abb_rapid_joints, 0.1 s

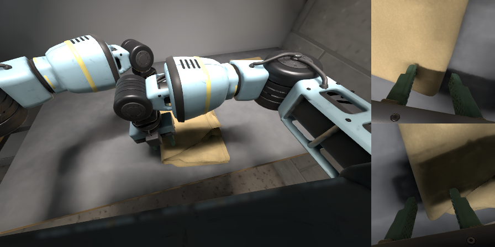R joints 118 4 -92 99 88 -97 93, 413 30 850, 0 -15 -99, 3 -99 15, 49. L joints 122 15 -98 73 99 -76 -121, 590 35 847, 0 -15 -99, -3 99 -15, 49. Torso joints 352. Base. Head -9 54. Camera 205 -11 1242, 58 -9 -81, -15 -99 0
T_ROB_R: MoveAbsJ [118.4,4.2,-92.0,98.5,88.0,-97.0,92.8], vmax, fine, tool0;
T_ROB_R: g_MoveTo 49.2;
T_ROB_L: MoveAbsJ [122.5,15.0,-98.0,73.2,98.5,-75.7,-121.4], vmax, fine, tool0;
T_ROB_L: g_MoveTo 49.1;
Set_torso [351.6];
Set_base [0.0,0.0,0.0];
Set_head [-8.7,54.4];

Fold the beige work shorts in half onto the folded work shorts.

T_ROB_R: MoveAbsJ [117.8,4.1,-92.4,98.3,87.4,-96.6,92.7], vmax, fine, tool0;
T_ROB_L: MoveAbsJ [122.1,15.3,-98.2,73.8,97.7,-74.9,-121.1], vmax, fine, tool0;
Set_base [0.0,0.2,0.0];
Set_head [-8.6,54.4];
